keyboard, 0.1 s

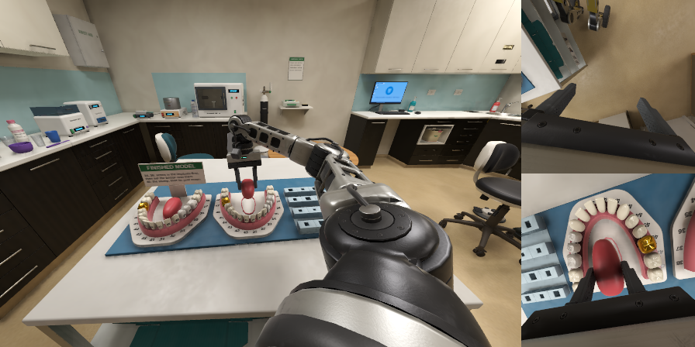R -47 327 527, 9 98 -17, -99 7 -10, 46. L -444 47 -166, 0 100 0, -53 0 -85, 110. Base. Head -58 28. Camera 1288, 0 47 88, 100 0 0

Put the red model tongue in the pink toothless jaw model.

R> f9 x10
